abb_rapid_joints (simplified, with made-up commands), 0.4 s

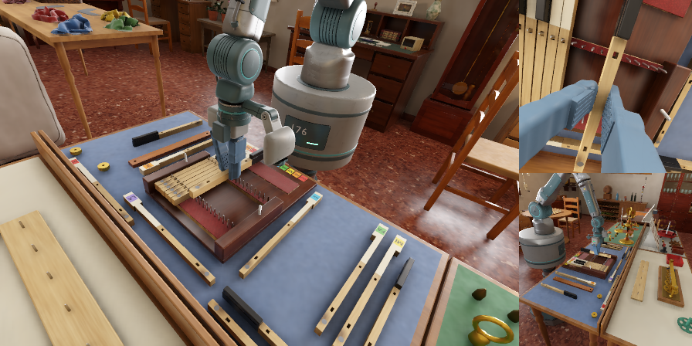R joints 13 38 120 5 22 1, 481 -94 823, 1 3 -100, 32 95 3, 11. Torso joints 183. Base. Camera 920 119 1196, -76 -25 -60, -39 92 10
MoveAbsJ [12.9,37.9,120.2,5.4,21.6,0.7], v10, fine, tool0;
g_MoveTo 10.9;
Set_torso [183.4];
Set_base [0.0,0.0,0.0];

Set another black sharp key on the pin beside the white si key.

MoveAbsJ [19.2,41.9,118.8,4.6,19.1,-4.9], v200, fine, tool0;
g_MoveTo 0.0;
Set_base [0.1,0.0,0.0];
